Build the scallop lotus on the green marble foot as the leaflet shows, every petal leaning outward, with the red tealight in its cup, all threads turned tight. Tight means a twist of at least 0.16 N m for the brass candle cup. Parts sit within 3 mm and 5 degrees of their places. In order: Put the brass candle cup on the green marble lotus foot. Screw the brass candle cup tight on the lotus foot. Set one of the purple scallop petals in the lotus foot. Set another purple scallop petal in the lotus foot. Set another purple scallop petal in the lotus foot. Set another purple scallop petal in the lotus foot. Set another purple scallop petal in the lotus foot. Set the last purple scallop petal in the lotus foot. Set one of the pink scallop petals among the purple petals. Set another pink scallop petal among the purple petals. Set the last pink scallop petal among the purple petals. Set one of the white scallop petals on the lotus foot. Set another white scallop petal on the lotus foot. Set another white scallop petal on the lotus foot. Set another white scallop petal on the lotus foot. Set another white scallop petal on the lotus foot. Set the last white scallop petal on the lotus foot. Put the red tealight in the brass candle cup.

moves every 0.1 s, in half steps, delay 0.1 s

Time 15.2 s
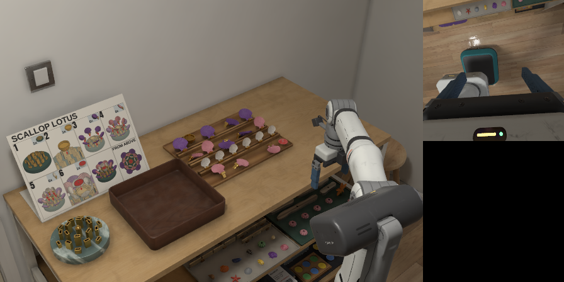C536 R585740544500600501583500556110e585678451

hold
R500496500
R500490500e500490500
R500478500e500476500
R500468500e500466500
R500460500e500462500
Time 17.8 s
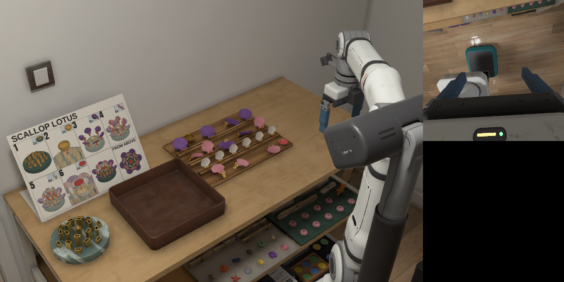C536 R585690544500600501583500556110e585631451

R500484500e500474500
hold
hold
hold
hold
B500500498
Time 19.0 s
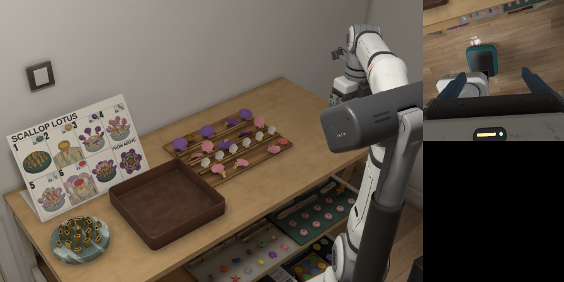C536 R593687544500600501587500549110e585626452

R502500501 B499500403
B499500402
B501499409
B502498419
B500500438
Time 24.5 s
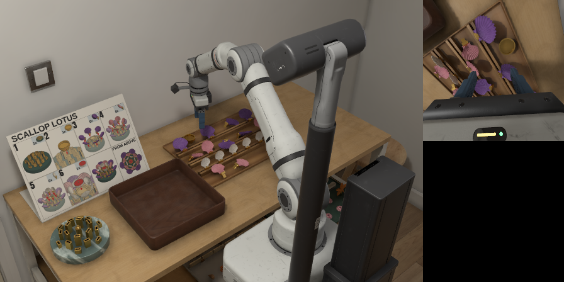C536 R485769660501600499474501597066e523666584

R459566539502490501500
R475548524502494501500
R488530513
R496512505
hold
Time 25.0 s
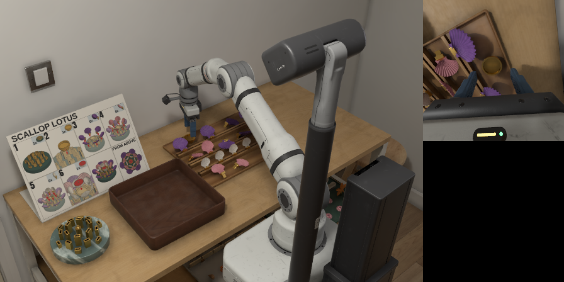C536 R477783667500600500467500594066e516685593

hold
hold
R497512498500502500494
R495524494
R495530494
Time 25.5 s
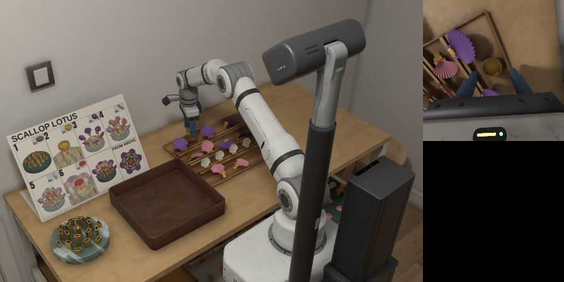C536 R476784667500600500468500595060e516685593

R496528495
R498524496
R500518497
R500510500
hold
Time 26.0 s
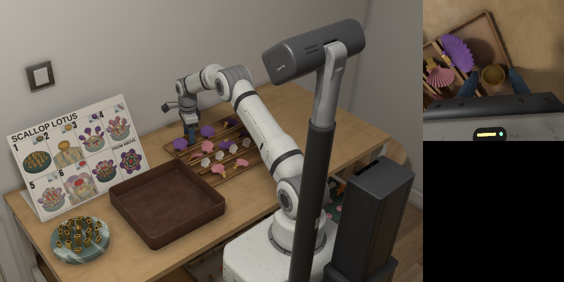C536 R476791666500600500468500595060e515689594

hold
R500500500500500500475
hold
hold
R501498498
hold
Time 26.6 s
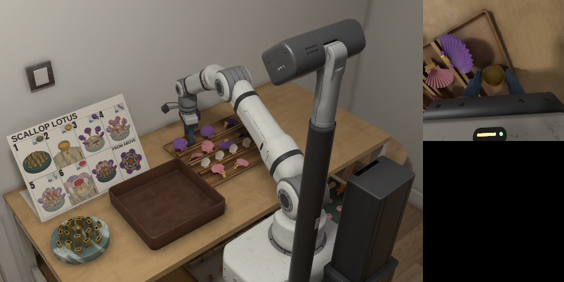C536 R476791666500600500468500595046e514689594

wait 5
R500498500
hold
hold
R500482500
R500460497
R493430485
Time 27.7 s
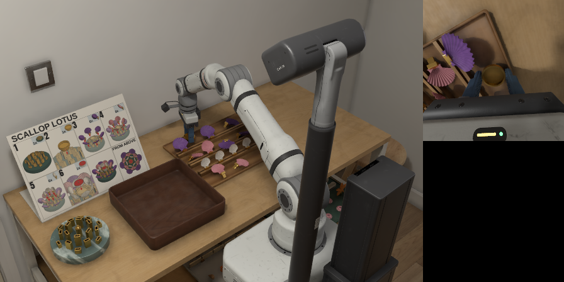C536 R476789666500600500468500595045e515688594

R482412470500498500500
R467408444500488500500
R456422418500476500500
R445442400498460499500
R440460392498446499500
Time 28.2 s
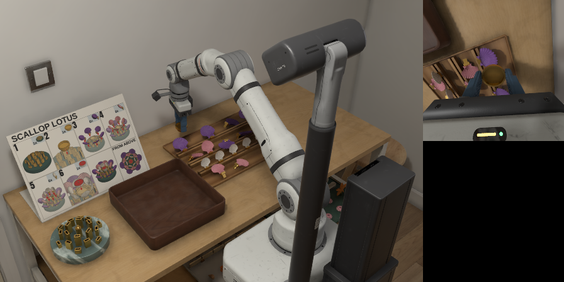C536 R468768652500600501456499590045e514671583

R437476389497434500500
R437486387499428502500
R438494385499428502500
R438498385500428500500
R437500387498426499500
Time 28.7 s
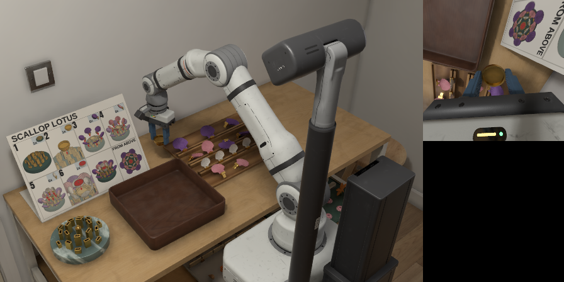C536 R450763622500600500412500547045e508659566

R437500387498426499500
R437500387499428502500
R437502387499428502500
R437502387497428500500
R435502385497428500500
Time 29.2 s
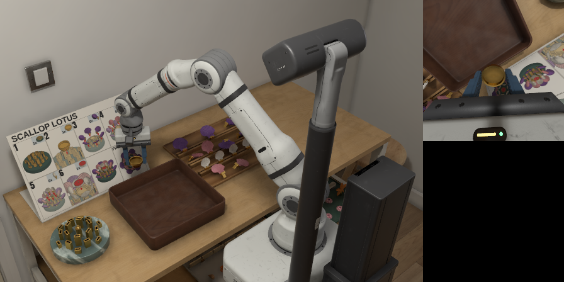C536 R433764591500600500402500480045e500655551

R437502387499428502500
R437500387500426500500
R437502387500428500500
R437504387499432502500
R437502387499444502500
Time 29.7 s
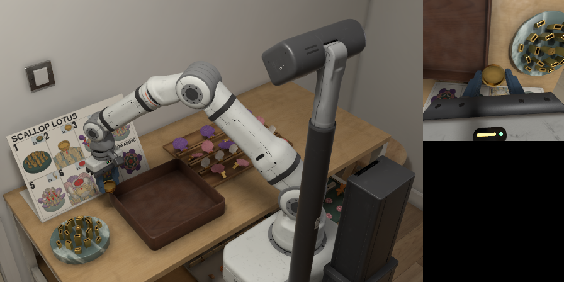C536 R415765560500600501437501422045e491657536

R440502389499456502500
R447510404498472499500
R456516421498484499500
R473522453
R488524479
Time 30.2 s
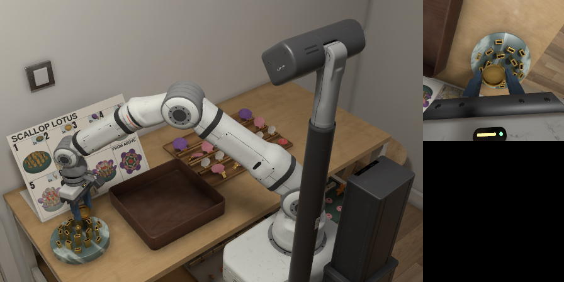C536 R401767535501600500463500407045e482664524

R498514496
hold
hold
R491504498
R481510499502500501500
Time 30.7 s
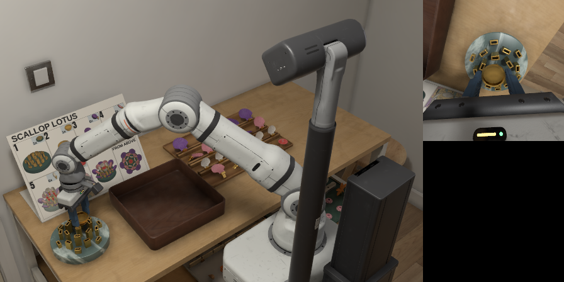C536 R400770533500600500463500407045e480666523

R480512497
R487508498
R496506499
hold
R500500500
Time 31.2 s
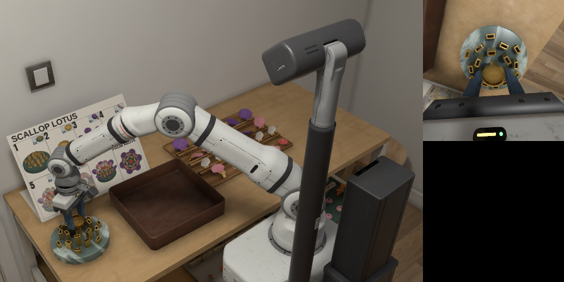C536 R396773533500600501463500407045e477670522

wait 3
R501502498
R501506498
R502508501
R502508501
R500508500
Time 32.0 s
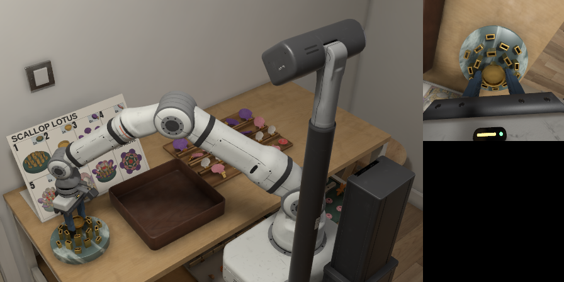C536 R397774533500600501463500407045e477670522

R500508500
R500498500
hold
hold
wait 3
R498498499500546500500
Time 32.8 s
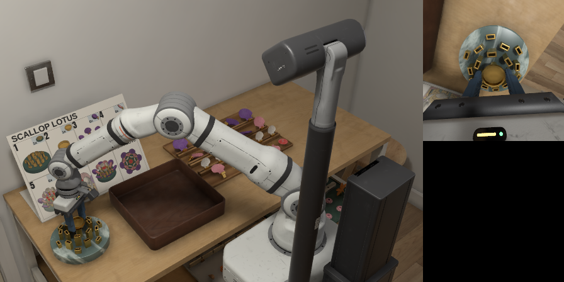C536 R397775533500600501463500407045e477671523

R498500499499592502500
R500500500499610502500
R500500500500610500500
R500500500502610501500
R500500500502612501500
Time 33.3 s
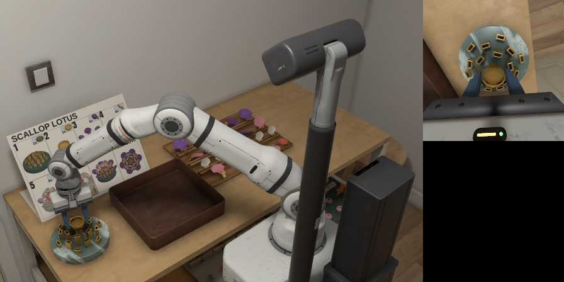C536 R397775533500600500406500466045e476671523

R500500500502612501500
R500500500502610501500
R500500500502610501500
R502500501502610501500
R502500501503612502500
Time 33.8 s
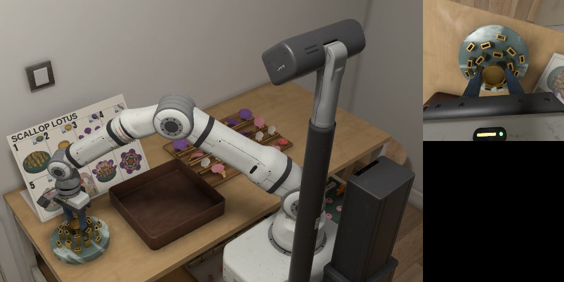C536 R396775533500600500423500563045e476671523

R503500500503612502500
R503500500503610502500
R503500500503610502500
R503500500503612500500
R503500500503612500500
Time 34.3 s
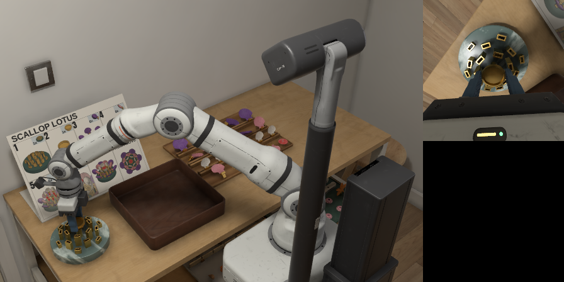C536 R396775533500600500515500599045e476671523

R503500500503610500500
R503500500503610500500
R502500497503610500500
R502500497503610500500
R502500497501612498500
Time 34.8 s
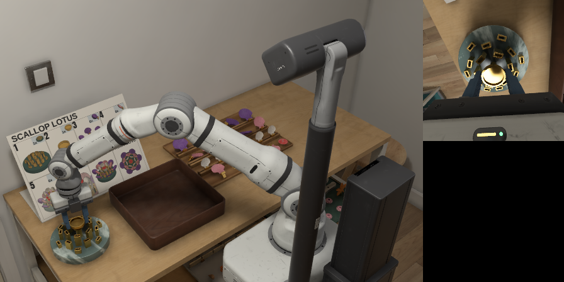C536 R396775533499600500593500538045e477671523

R502500497501612498500
R502500497501610498500
R502500497500610500500
R500500497500610500500
R500500497500610500500
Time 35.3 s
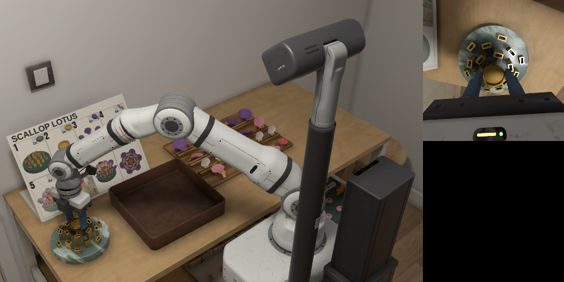C536 R397775533500600501580500440045e476671523

R500500497500612500500
R500500497500604500510
R500500497500568500500
R500500497500528500500
R500500500500508500500
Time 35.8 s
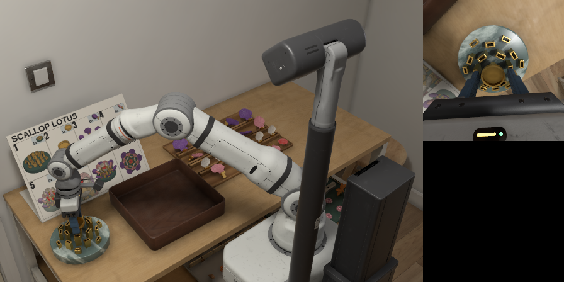C536 R397775533501600500510500401055e476671523

hold
hold
hold
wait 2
R500498500500456500500
R500498500500414500500
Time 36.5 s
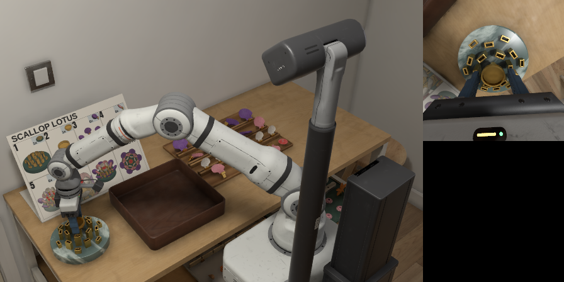C536 R396775533501600500512500401055e476671523

R500500500500398500500
R501500498500396500500
R501500498498396499500
R500498500498396499500
R500500503498396499500
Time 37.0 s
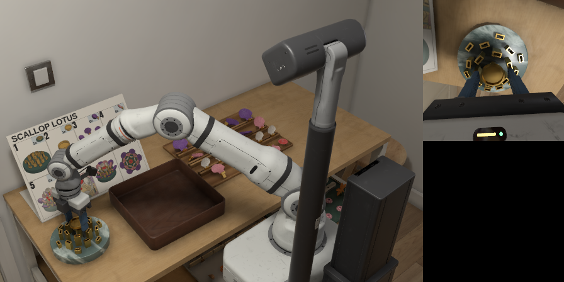C536 R397775533501600500588500453055e476671522

R502500501500396500500
R500500500500396500500
R500498500498396499500
R500500500498396499500
R500500500500396500500
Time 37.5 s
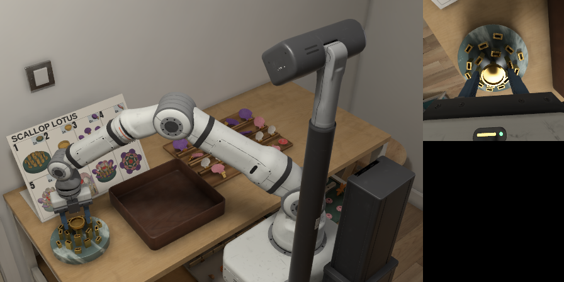C536 R397775533500600501589499546055e476671522

R500500500500396500500
R500498500500396500500
R500500500501396498500
R500500500501396498500
R501500498498398499500
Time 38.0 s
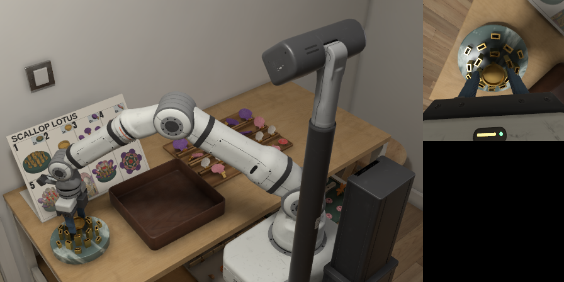C536 R397775533500600501512499599055e476671522

R500498500498398499500
R500498500500396500500
R500500500500396500500
R500500500500396500500
R500500500500396500500
